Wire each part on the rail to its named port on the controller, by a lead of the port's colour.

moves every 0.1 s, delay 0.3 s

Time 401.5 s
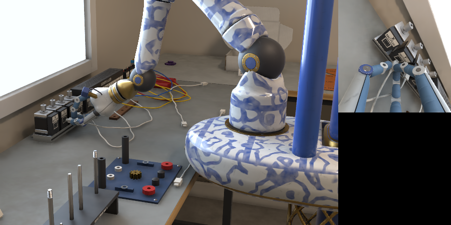C518 R432620599419554523503464593007t500485646i505503641m491510645e506507583

R499502502
R498501502i502501501m503492497
R497500500499500500500
R497501500496500501500t500507497i499499499m507492495
R497502502494500502500t500509496i497498498m508491494
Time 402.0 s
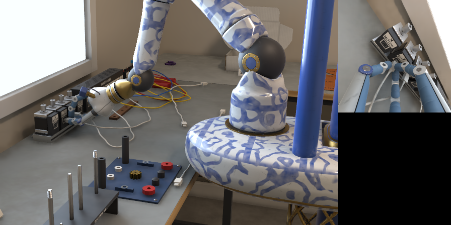C518 R431620599419554523502464593010t500484646i507504643m489509646e505508583

R497501502498500501500t500510496i495497498m510491494
R497499500504500499500t500511495i495497497m511490493
R497498498505500499500t500512494i495497497m512489493
Rt500512494m512488492
Rt500512494
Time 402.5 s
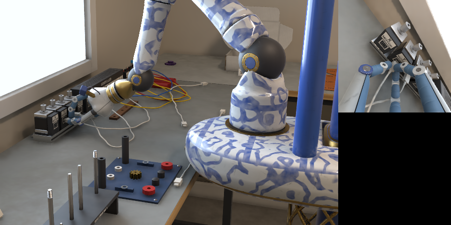C518 R430620599419554521503468595007t500485646i504503641m490509645e506508585

Ri498499499m513488492
R498500500
hold
hold
hold
